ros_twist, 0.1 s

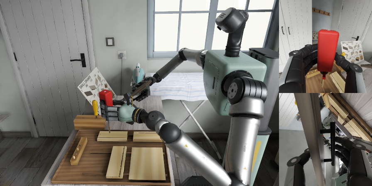R 528 -222 187, 32 95 -1, -60 20 -77, 47, tips 0 -33 145, 23 32 146, 0 32 146, -23 32 146. L 629 195 328, 88 -48 1, -48 -88 3, 35, tips 0 28 144, 23 -25 146, 0 -25 146, -23 -25 146. Base. Camera 449 914 725, 5 -91 -42, -100 -5 -2

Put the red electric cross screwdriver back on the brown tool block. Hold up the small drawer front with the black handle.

right_twist: {linear: {x: -0.045, y: -0.027, z: 0.056}, angular: {x: 0.24, y: 0.74, z: -0.01}}
right_gripper: {position: 0.033}
right_thumb: {thumb_x: 0.000, thumb_y: 0.000, thumb_z: 0.000}
right_index: {index_x: 0.000, index_y: 0.000, index_z: 0.000}
right_middle: {middle_x: 0.000, middle_y: 0.000, middle_z: 0.000}
right_ring: {ring_x: 0.000, ring_y: 0.000, ring_z: 0.000}
left_twist: {linear: {x: -0.005, y: 0.235, z: -0.030}, angular: {x: 0.00, y: 0.02, z: -0.09}}
left_gripper: {position: 0.020}
left_thumb: {thumb_x: 0.000, thumb_y: 0.000, thumb_z: 0.000}
left_index: {index_x: 0.000, index_y: 0.000, index_z: 0.000}
left_middle: {middle_x: 0.000, middle_y: 0.000, middle_z: 0.000}
left_ring: {ring_x: 0.000, ring_y: 0.000, ring_z: 0.000}
cmd_vel: {linear: {x: 0.000, y: 0.000}, angular: {z: 0.00}}
